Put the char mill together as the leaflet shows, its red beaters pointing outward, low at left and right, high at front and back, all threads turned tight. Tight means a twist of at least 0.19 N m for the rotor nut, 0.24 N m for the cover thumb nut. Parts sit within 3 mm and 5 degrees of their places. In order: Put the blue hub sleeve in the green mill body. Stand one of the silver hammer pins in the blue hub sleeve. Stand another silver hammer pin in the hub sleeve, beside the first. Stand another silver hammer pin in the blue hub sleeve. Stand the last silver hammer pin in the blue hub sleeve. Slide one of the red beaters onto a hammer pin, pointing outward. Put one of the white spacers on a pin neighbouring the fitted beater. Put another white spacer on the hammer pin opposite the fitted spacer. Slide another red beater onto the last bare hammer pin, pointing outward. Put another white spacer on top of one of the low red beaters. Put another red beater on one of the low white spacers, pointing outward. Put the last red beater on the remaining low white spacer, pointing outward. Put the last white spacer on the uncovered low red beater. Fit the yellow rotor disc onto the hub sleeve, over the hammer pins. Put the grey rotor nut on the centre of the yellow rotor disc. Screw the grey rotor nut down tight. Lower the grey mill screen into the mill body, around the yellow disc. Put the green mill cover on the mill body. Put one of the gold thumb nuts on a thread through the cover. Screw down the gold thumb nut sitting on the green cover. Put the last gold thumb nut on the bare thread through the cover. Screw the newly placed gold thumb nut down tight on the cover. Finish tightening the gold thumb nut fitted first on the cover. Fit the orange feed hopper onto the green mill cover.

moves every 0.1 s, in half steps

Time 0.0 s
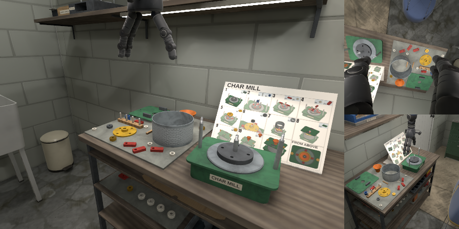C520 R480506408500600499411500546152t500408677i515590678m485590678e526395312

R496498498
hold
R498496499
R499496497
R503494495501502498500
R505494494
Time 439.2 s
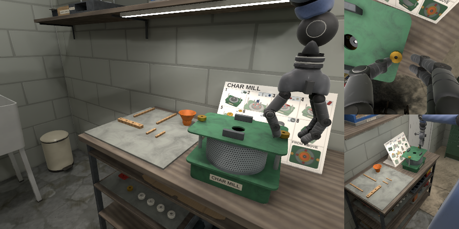C520 R583557371500600500595500469046t500463677i515532678m485531678e500453302

R525498539t500504500
R536498522t500506499
R534496508t500507499
R500494509
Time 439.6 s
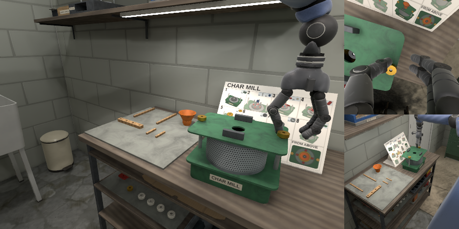C520 R590557378499600500595501469043t500466677i515532678m485531678e500455316

R464492509t500505499
R447492489t500502499
R448494461t500499500
R471496441t500498500e500498437
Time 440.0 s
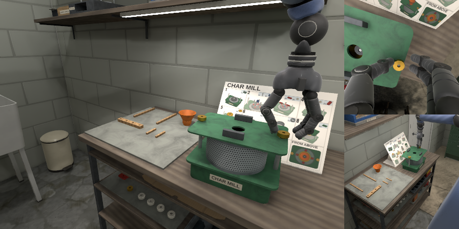C520 R582556375501600500595499469040t500469676i515532678m485531678e500453302

R496498436t500498500
R522500455
R535500479
R512498508
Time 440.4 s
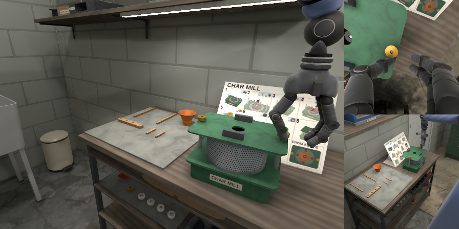C520 R586557365500600500595500469042t500467676i515532678m485531678e500453299

R483496525
R476496539
R487496549
R505496552t500501500
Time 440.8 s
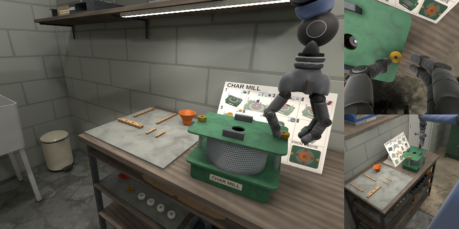C520 R583557371500600500595500470046t500463677i515532678m485531678e500454302

R524498541t500504500
R535498524
R534496508t500506499
R501494507t500506499e499506533
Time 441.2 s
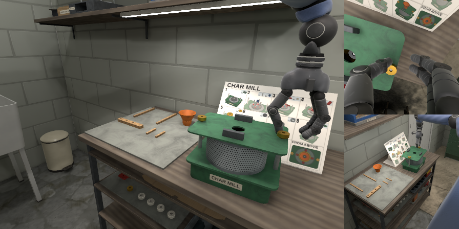C520 R590557378499600500595501469044t500465677i515532678m485531678e500456316

R464492509e501494489
R445492490e501490445
R443498467t500499500
R462500472t500498500
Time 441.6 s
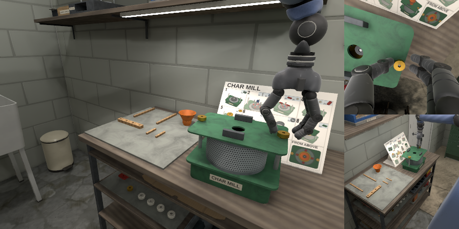C520 R581557375501600500595499469040t500469677i515532678m485531678e500453302

hold
hold
R496498503t500499500
hold
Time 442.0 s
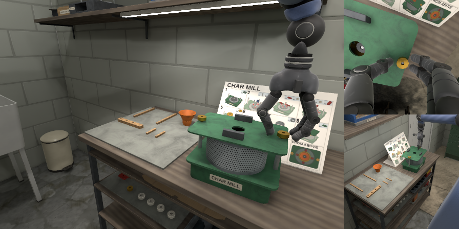C520 R580557375500600500595500469042t500467677i515532678m485531678e500453301

hold
hold
hold
R504494466
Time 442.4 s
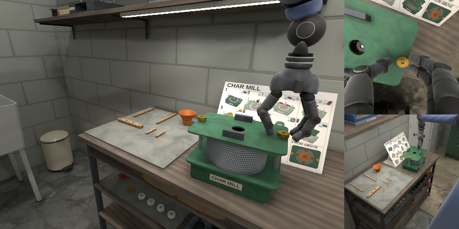C520 R580557374500600500595500469042t500467677i515532678m485531678e500453300

R512492436
R526492444
R534496477
R511498510
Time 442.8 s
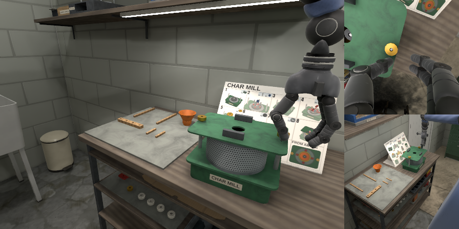C520 R586557364500600501595500469042t500467677i515532678m485531678e500454297

R482498527
R475496537
R488494543
R506496546e503506571
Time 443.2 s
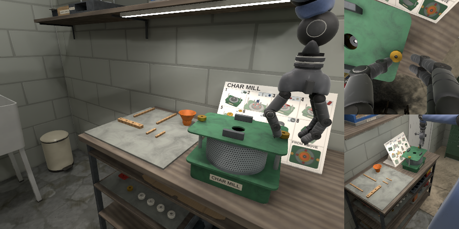C520 R583556370500600500595500469045t500464677i515532678m485531678e500454301

R525498539
R537498525t500506499
R534500508t500508499
R504496506t500509499
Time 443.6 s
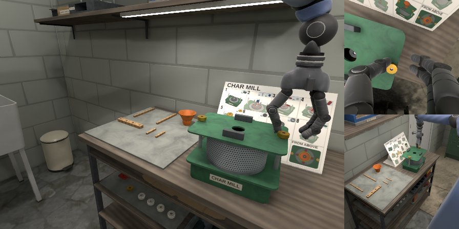C520 R589557377499600500595501469047t500463677i515532678m485531678e500455315

R470494507t500509499
R449492486t500506499
R447492458t500503499
R471496437t500501499e499498435
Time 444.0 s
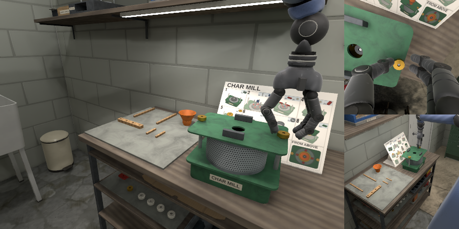C520 R582556374501600500595499469039t500470676i515532678m485531678e500453301

R498500432
R522500455t500497501
R534500481t500496501
R511498510
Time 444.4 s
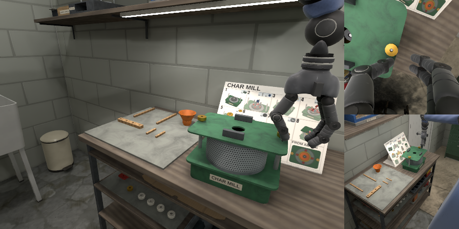C520 R586557364500600500595500469040t500469676i515532678m485531678e500453298

R483496525
R476494535
R485494544t500498500
R505496547
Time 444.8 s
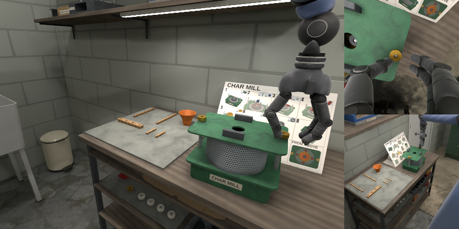C520 R583557370500600500595500469045t500464677i515532678m485531678e500454301

R524498541
R537498525t500505499
R535498511t500508499
R505496507t500509499
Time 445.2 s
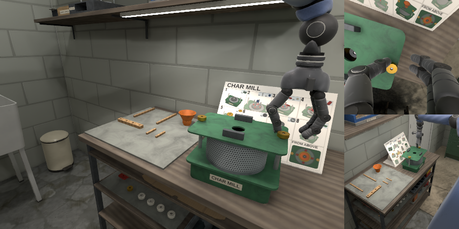C520 R589557377499600500595501469047t500462677i515532678m485531678e500456315

R470494507t500509499e500496487
R446494487t500506499e502490443
R441498466e502498425
R461500470t500501500e501506453
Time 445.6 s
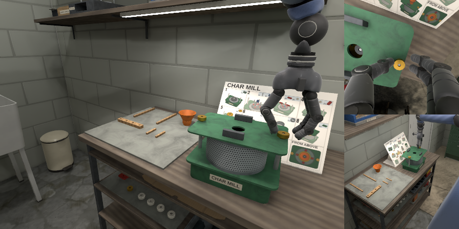C520 R581557374501600500595499469039t500471676i515532678m485531678e500453302

Rt500499500
R496498503t500497501
Rt500496501
Rt500497500
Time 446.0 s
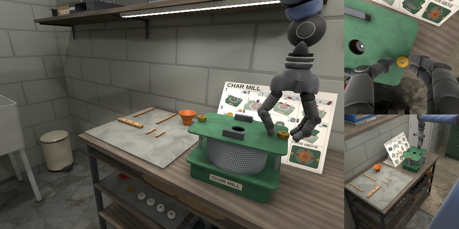C520 R580557374500600500595500469041t500469677i515532678m485531678e500453300

hold
hold
hold
R496496500500460500500
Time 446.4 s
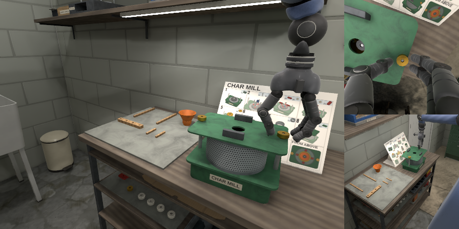C520 R580557373500600500595500469042t500467676i515532678m485531678e500453299

R496492500500420500500
R496490498498404499500e497482519
R496492498498402499500e496480521
R496496498500402500500e498484521
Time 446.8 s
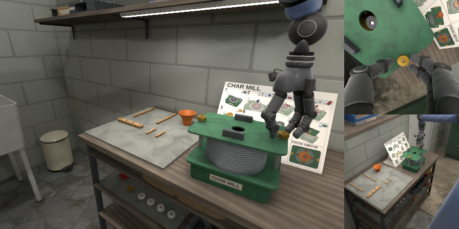C520 R580556373500600500594500535042t500467676i515532678m485531678e499449300

R498496499500402500500
R498496499498400499500
R498496499498400499500
R498496499500402500500e497484523
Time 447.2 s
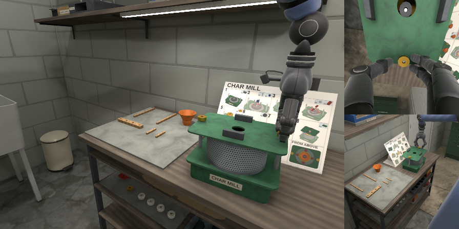C520 R580556372500600500545500589042t500467676i515532678m485531678e498444302

R498496499500402500500
R497494501498400499500
R497496501498398499500e495482529
R499494502500396500500
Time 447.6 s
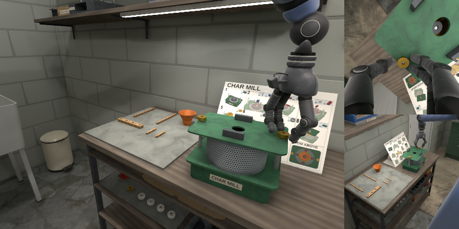C520 R580556372500600500471500596042t500467676i515532678m485531678e497438305

R499496502500396500500e491478527
R497496501501398498500
R497494501499402497500e499498520
R497496501498404499500
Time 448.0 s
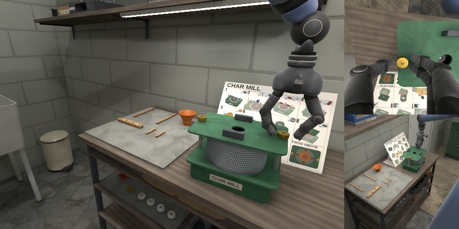C520 R581556373500600500412500548042t500467676i515532678m485531678e495433308

R496498503500406500500
R496496503500406500500
R496496500498406499500
R496496503499406497500
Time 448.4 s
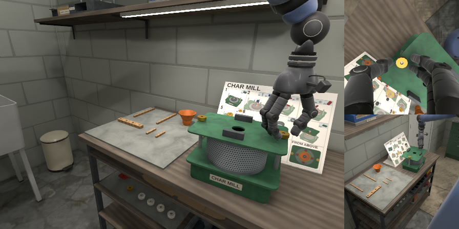C520 R581556373500600500402500478042t500467676i515532678m485531678e495432309

R496496503501406498500
R495496502500406500500
R495496502498404499500
R495496502498404499500
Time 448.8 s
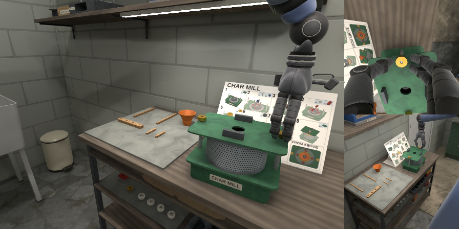C520 R581556374500600500442500419042t500467676i515532678m485531678e495432309

R496496500498406499500
R496496500500406500500
R494496499500418500500
R496496500500454500500
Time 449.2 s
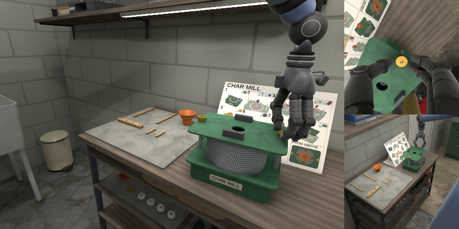C520 R580556374500600500506500400042t500467676i515532678m485531678e495432309

R496496500500486500500
hold
hold
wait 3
R496494498
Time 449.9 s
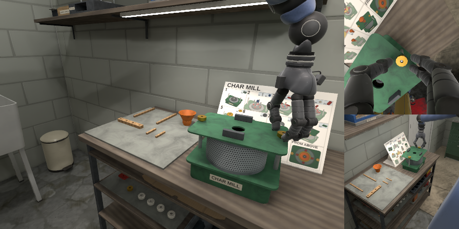C520 R580556374500600500512500401042t500467676i515532678m485531678e495432309

hold
hold
hold
R497500501t500504500i500495500m500494500e508526506
R497502501e510530503
